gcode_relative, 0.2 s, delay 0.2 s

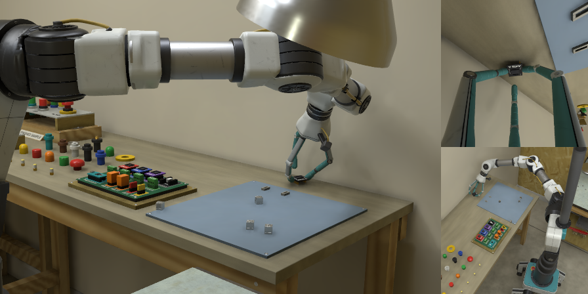R 737 -383 17, 37 33 -87, -26 93 25, 42, tips 0 -23 199, 24 12 200, -27 15 199. Base. Camera -681 -868 418, 87 44 -22, 45 -89 2

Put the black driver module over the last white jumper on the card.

G91 G1 X-0.4 Y-0.6 Z7.0 A0.0 B0.0 C0.0 S26.4
